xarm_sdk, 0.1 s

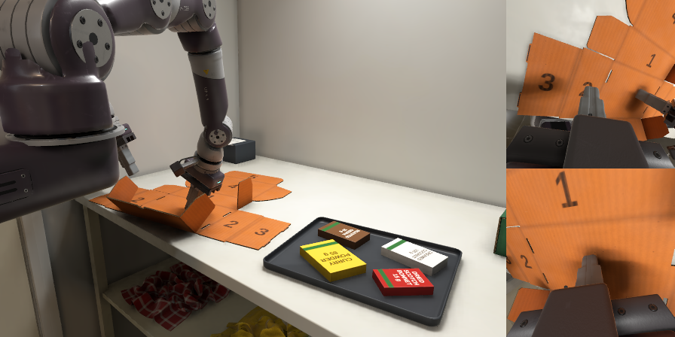R 470 -11 15, 1 43 -90, 1 -90 -43, 0. L 472 203 79, 16 -39 -90, 18 -89 42, 0. Base. Camera -203 -615 362, 82 51 -27, 53 -85 -1
right.set_servo_cartesian([470.5, -10.9, 15.3, -154.8, -0.6, 0.3])
right.set_gripper_position(0)
left.set_servo_cartesian([472.1, 202.9, 78.8, 155.1, -4.3, 13.5])
left.set_gripper_position(0)
base.move(0.0, 0.0, 0.0)

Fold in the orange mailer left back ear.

right.set_servo_cartesian([469.2, -9.6, 6.2, -154.9, -0.4, 0.5])
left.set_servo_cartesian([514.8, 215.3, 63.8, 168.5, -2.6, 7.1])
base.move(-0.1, 0.2, 0.0)
